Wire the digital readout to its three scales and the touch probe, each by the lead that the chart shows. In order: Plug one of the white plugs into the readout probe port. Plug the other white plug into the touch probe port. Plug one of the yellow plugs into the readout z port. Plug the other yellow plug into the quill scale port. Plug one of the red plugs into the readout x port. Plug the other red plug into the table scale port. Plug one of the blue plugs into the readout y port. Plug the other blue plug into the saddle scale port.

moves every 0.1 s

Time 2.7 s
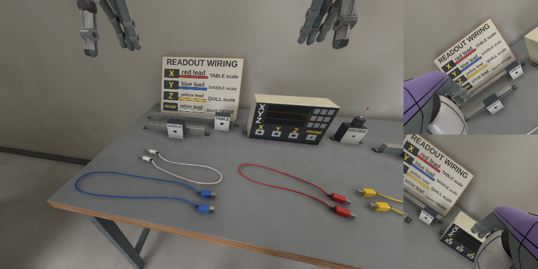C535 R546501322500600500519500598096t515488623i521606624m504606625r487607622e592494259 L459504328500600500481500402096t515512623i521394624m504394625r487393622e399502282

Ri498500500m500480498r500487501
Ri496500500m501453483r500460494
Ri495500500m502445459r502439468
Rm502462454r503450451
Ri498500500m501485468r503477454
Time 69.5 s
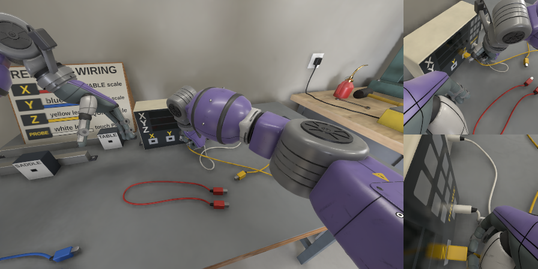C535 R483587362448577537583556500000t516537605i521555607m506545563r490543556e538537291 L442550321526579445459458419096t515512623i521394624m504394625r487393622e380528270

R500499505
R501499501
R502500500
R501500500
hold
Rt501508496
Rt501506498i499494497
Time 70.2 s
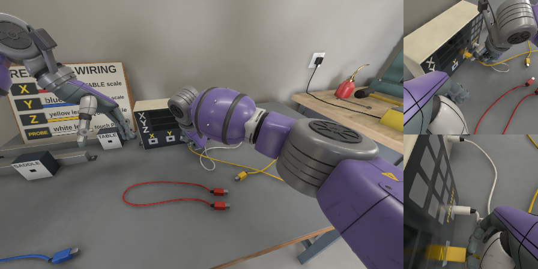C535 R484587360448577537583556501000t517536606i521553608m506545563r490543556e541537290 L442551321526579445459458419096t515512623i521394624m504394625r487393622e381527269

Rt501504498i499495497m500500501r500500501
Rt501498500i499502498m500499505r500499504
Rt501492500i499512499m500499509r500497507
Rt500490502i498515500m500501507r500499506
Rt500490502i497512501m500500506r500499506
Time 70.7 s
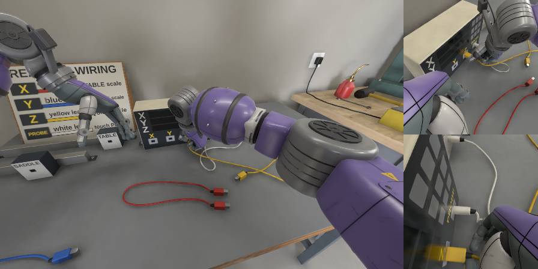C535 R484587360448577537583556501010t517529606i519563608m506544570r490541562e541537290 L442551321526579445459458419096t515512623i521394624m504394625r487393622e381527269

Rt500493501i498505500m500499504
Rt500499499r500499503
hold
R502497499
R506490498
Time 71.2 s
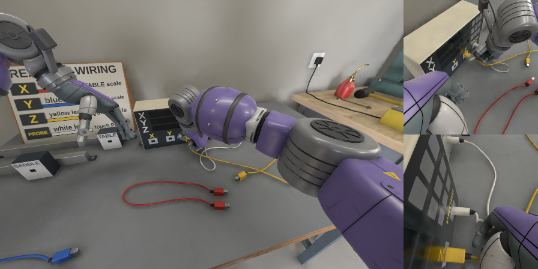C535 R484587360448577537583556501016t517525606i517568608m506543574r490540566e541537290 L442551321526579445459458419096t515512623i521394624m504394625r487393622e381527269

R510483495
R511477492
R511472488
R509469484
R507470481
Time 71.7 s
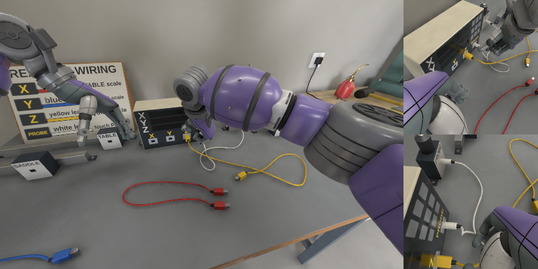C535 R490572354448576538583556501016t517525606i517568608m506543574r490540566e551530290 L442551321526579445459458419096t515512623i521394624m504394625r487393622e381527269

R506475479
R504484483
R502493492
hold
hold
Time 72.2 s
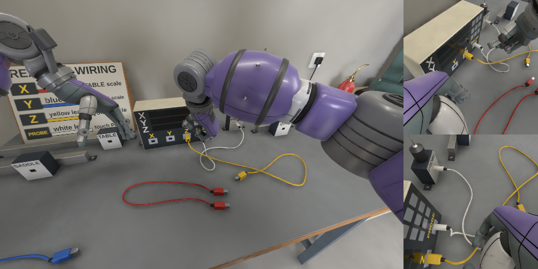C535 R492566348448577537583556501016t517525606i517568608m506543574r490540566e556527289 L442551321526579445459458419096t515512623i521394624m504394625r487393622e381527269

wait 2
B501499500
B503495500
R500500500 B505490500
B508484500
B511479500
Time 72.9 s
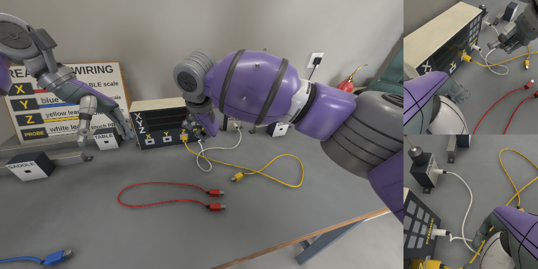C535 R492566348448577537583556501016t517525606i517568608m506543574r490540566e557527289 L442551321526579445459458419096t515512623i521394624m504394625r487393622e382527269

B513475500
B514472500
B516469501
B518466501
B519464500
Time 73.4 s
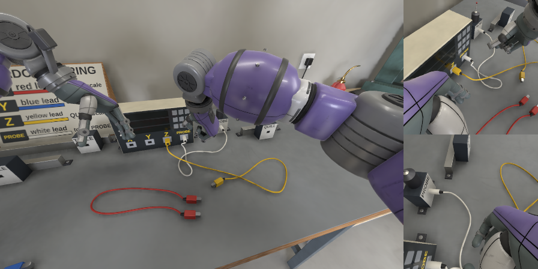C535 R492566348448577537583556501016t517525606i517568608m506543574r490540566e558527290 L442551321526579445459458419096t515512623i521394624m504394625r487393622e383527270

B519464500
B519464500
B518465500
B517467500
B515470500
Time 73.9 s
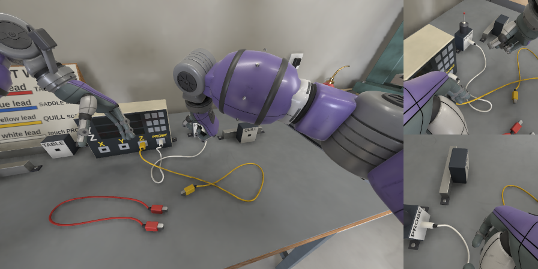C535 R491566348447577537583556501016t517525606i517568608m506543574r490540566e555527289 L442551321526579445459458419096t515512623i521394624m504394625r487393622e380527269

B514473500
B512477500
B510481500
B507485500
B505491500
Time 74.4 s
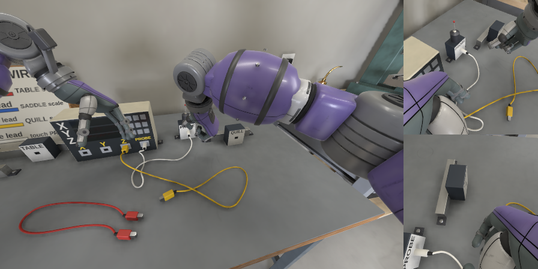C535 R491566348447577537583556501016t517525606i517568608m506543574r490540566e555527289 L442551321526579445459457419096t515512623i521394624m504394625r487393622e380527269

hold
hold
hold
hold
hold
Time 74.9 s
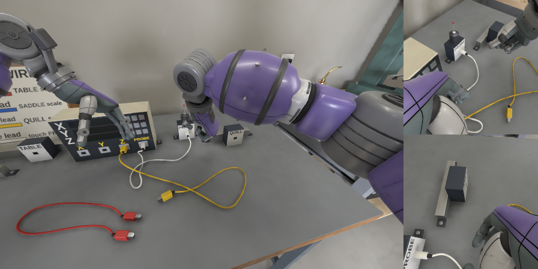C535 R492566348448577537583556501016t517525606i517568608m506543574r490540566e556527289 L442551321526579445459458419096t515512623i521394624m504394625r487393622e381527269

hold
hold
Rt501502504i503495502m499494495r500497494
Rt501521504i504491503m499497490r500498492
Rt501525502i503497504
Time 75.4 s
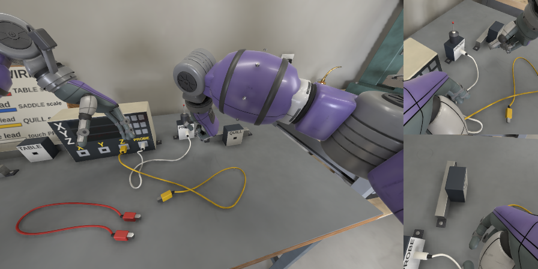C535 R491566348448577537583556501007t517530610i520564610m506539569r490538561e556527289 L442551321526579445459458419096t515512623i521394624m504394625r487393622e381527269

Rt502525499i501502504
Rt501514501i500506505
Rt501506503i500505505m500500499
Rt500501504i500505504
Rt499498505i500505504
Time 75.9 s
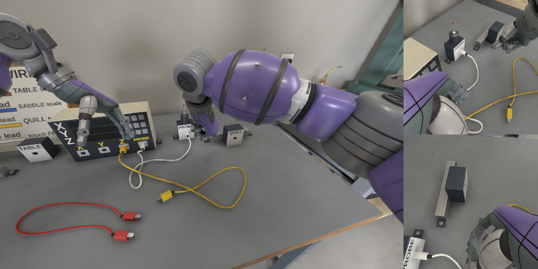C535 R492566348448577537583556501000t519553614i521570618m506540564r490538558e556527289 L442551321526579445459458419096t515512623i521394624m504394625r487393622e381527269

Rt499497505i500505504
Rt499497504i500505503
Rt499497504i500506503
Rt499496503i500506503
R500500500500499500500t499495503i500506502
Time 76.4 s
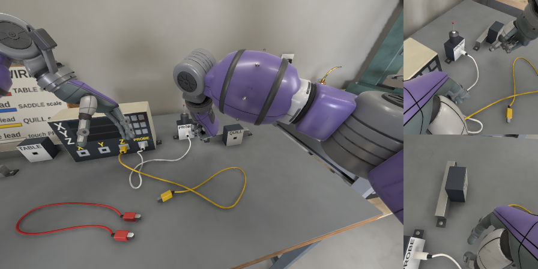C535 R491566348448577537583556501000t517548621i521580624m506540564r490538558e556527289 L442551321526579445459458419096t515512623i521394624m504394625r487393622e381527269

R500500500501496498500i500506502
R500500500502492497500i500506501
R500500499502489496500i500504501
R500500497502486495500
R499500495503484494500
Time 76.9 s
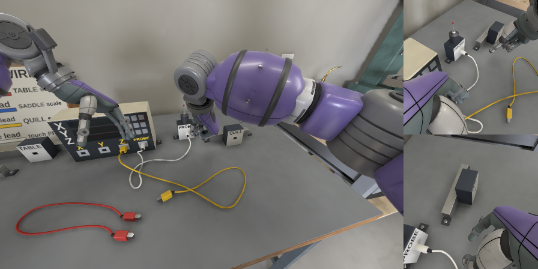C535 R491566347447579530585550519003t516545622i521587625m506540564r490538558e557526288 L442551321526579445459458419096t515512623i521394624m504394625r487393622e381527269

R499500494504484494500
R499501492505484495500
R498501491505484495500
R498501489505483495500
R498501488505483496500
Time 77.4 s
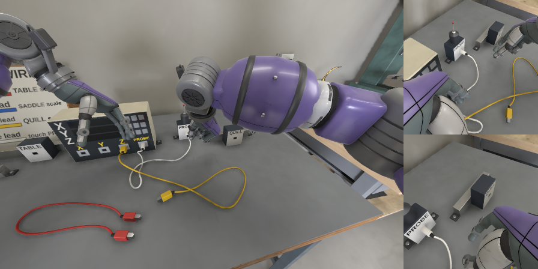C535 R490567341447582520578538549004t516545622i521587625m506540564r490538558e562525287 L442551321526579445459458419096t515512623i521394624m504394625r487393622e381527269

R498501486506483496500
R498502486506484496500
R497502485506484496500
R497503485506483497500
R497503484506483498500
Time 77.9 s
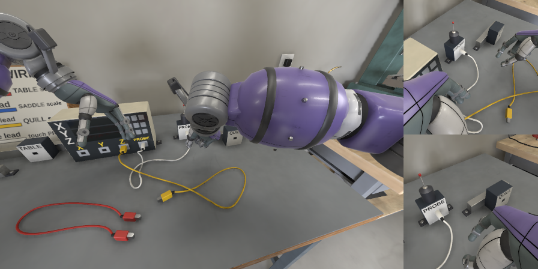C535 R489568333448584514561526575004t516545622i521587625m506540564r490538558e570525285 L442551321526579445459458419096t515512623i521394624m504394625r487393622e381527269

R498503483506483498500
R498503483507483498500
R497504483507483499500
R497504484507483499500
R498504484507484499500
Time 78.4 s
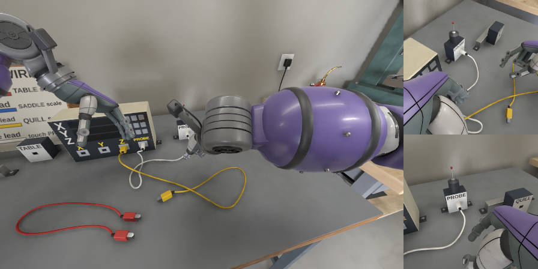C535 R487570324447584508534512593004t516545622i521587625m506540564r490538558e578528282 L442551321526579445459458419096t515512623i521394624m504394625r487393622e381527269

R498505485506484500500
R498505485506484501500
R498506486507483501500
R498506487507483501500
R498506488507483502500
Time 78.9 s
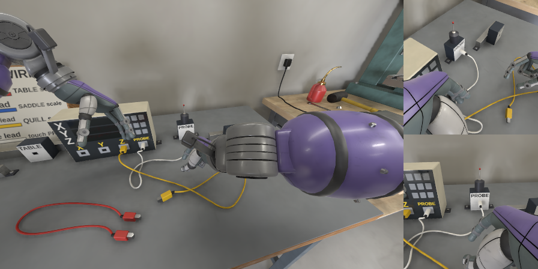C535 R486573316444583502503500600004t516545622i521587625m506540564r490538558e586532277 L442551321526579445459458419096t515512623i521394624m504394625r487393622e381527269

R498506488506483503500
R499507490506484503500e513506490
R499507492506484503500
R499507494506485503500
R500507495505487503500
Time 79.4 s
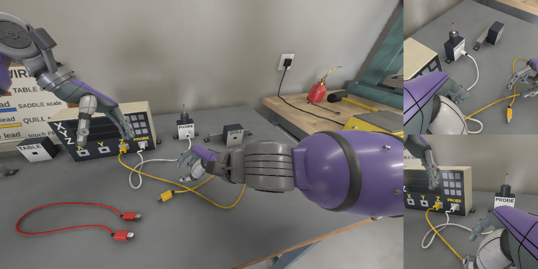C535 R485576311441580494474488596004t516545622i521587625m506540564r490538558e593536272 L442551321526579445459458419096t515512623i521394624m504394625r487393622e381527269

R500508496503490503500
R500508498502493502500
R500505499
R500503499500499500500
hold
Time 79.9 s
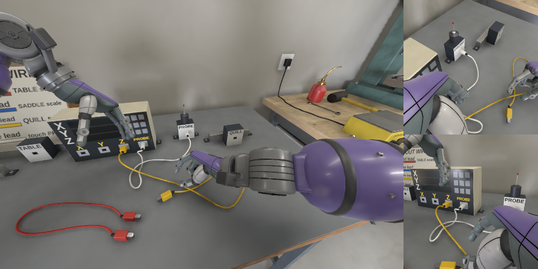C535 R485579309440579491466485593004t516545622i521587625m506540564r490538558e595538270 L442551321526579445459458419096t515512623i521394624m504394625r487393622e381527269

R500500500
R499500500
R491501495
R483504489
R481512488
R484518490
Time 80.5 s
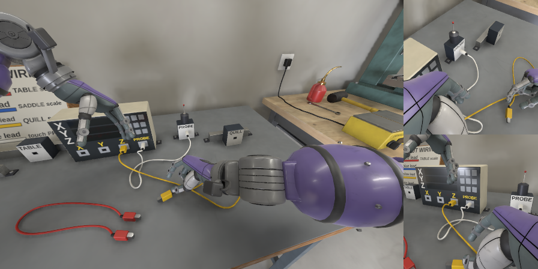C535 R480581306440579491466485593004t516545622i521587625m506540564r490538558e591542273 L442551321526579445459458419096t515512623i521394624m504394625r487393622e381527269

R490521494
R496520497
R499517498
R499513499
R499507500
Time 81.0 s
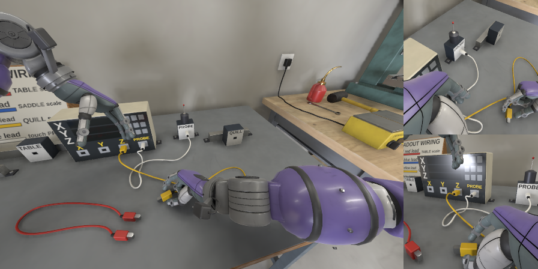C535 R477590304440579491466485593004t516545622i521587625m506540564r490538558e588551273 L442551321526579445459458419096t515512623i521394624m504394625r487393622e381527269

hold
Rt498498501
Rt496497502
Rt497497501i500492500
R500502501500500500500t498500500i500485501
Rt501510495i501485501
Rt501515492i500486500
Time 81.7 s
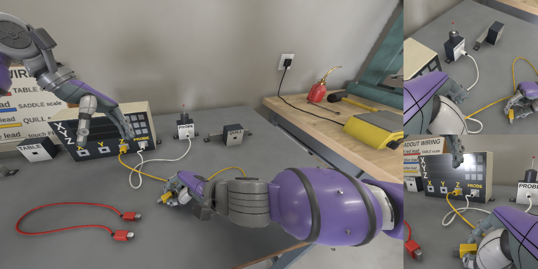C535 R477591304439579491466484593000t517548621i521575626m506540564r490538558e588552272 L442551321526579445459458419096t515512623i521394624m504394625r487393622e381527269

Rt501518489i500485498
R500500500t502518488i499482497
Rt503518488
Rt505518490
Rt506517491
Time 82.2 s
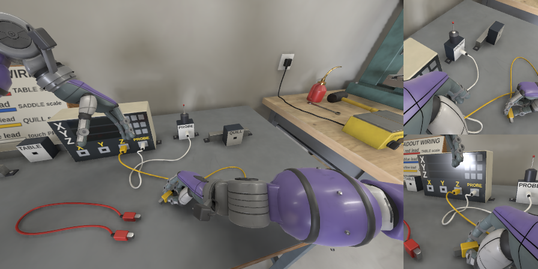C535 R477592304440579491466485593000t516553618i522575627m506540564r490538558e588552272 L442551321526579445459458419096t515512623i521394624m504394625r487393622e381527269

Rt508517492
Rt508517492
hold
hold
hold
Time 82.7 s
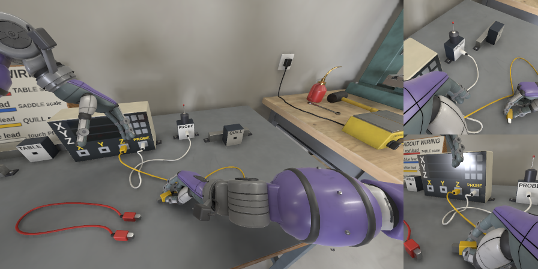C535 R477592304440579491466484593000t521553620i522577627m506540564r490538558e588552272 L442551321526579445459458419096t515512623i521394624m504394625r487393622e381527269

hold
R501491501499501500500e501490502
R502484501499502499500e501483504
R504484501496506498500
R505486502493510496500
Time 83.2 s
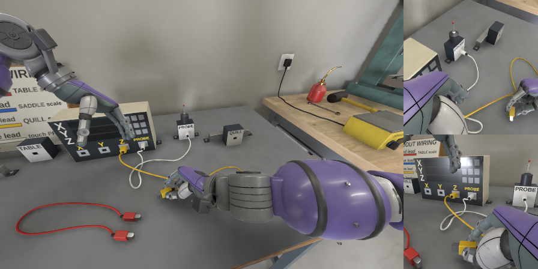C535 R478587304440580491470488594000t521553620i522577627m506540564r490538558e589547274 L442551321526579445459458419096t515512623i521394624m504394625r487393622e381527269

R506486504492512495500
R507486505490514495500
R509486505489515495500
R511488506489514495500
R514489508489514496500
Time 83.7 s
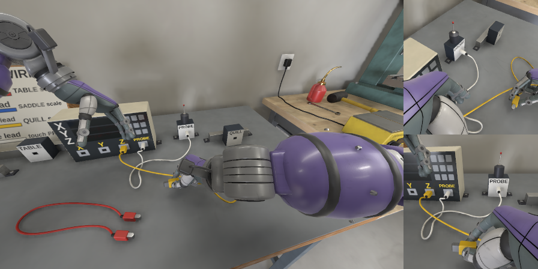C535 R482579307445583491495508600000t521553620i522577627m506540564r490538558e585538277 L442551321526579445459458419096t515512623i521394624m504394625r487393622e381527269

R515489509489515497500
R516490509488515497500
R517491510488515498500
R518493511488515498500
R520494511488515499500
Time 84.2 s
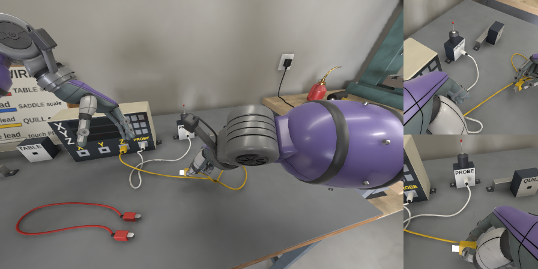C535 R491574312446583488523529593000t522553620i522577627m506540564r490538558e586532277 L442551321526579445459458419096t515512623i521394624m504394625r487393622e381527269

R520495511489514500500e504492497
R521495512489514501500e505492496
R521496513488515501500
R521497513488515502500
R522498514489515503500
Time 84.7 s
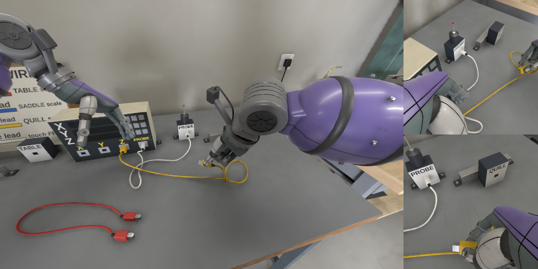C535 R501572318441579485544547576000t522553620i522577627m506540564r490538558e588529275 L442551321526579445459458419096t515512623i521394624m504394625r487393622e381527269

R522500514489514503500
R522500513489515504500
R522500513490515504500
R522501514490515505500
R521502515490515506500
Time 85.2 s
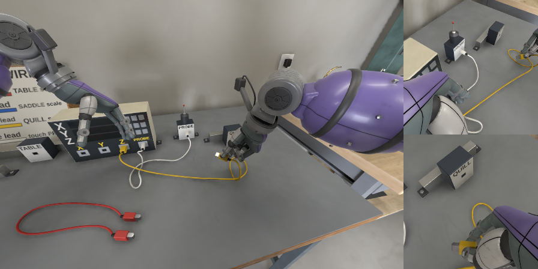C535 R514572326430570489559566547000t522553620i522577627m506540564r490538558e592531273 L442551321526579445459458419096t515512623i521394624m504394625r487393622e381527269

R520503514490514506500
R520503514491514506500
R520504514491515507500
R518504514492515508500
R517505514492515509500
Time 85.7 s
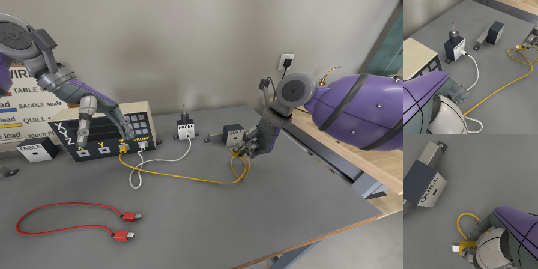C535 R524573334420560497558579520000t522553620i522577627m506540564r490538558e594534271 L442551321526579445459458419096t515512623i521394624m504394625r487393622e381527269

R516505514493515509500
R515506513493515509500
R513506512493514509500
R511506513494515510500
R509507513495515510500
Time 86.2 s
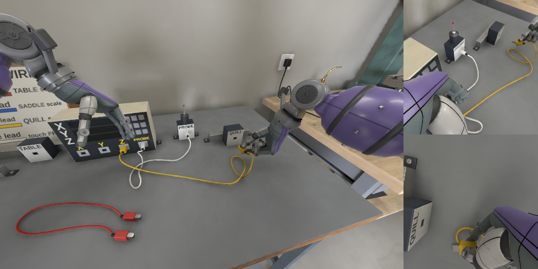C535 R532575342412544515543590492000t522553620i522577627m506540564r490538558e596539269 L442551321526579445459458419096t515512623i521394624m504394625r487393622e381527269

R508507511496514510500
R506507511497512509500
R503508514498508506500
R501509516499505504500
R500507511
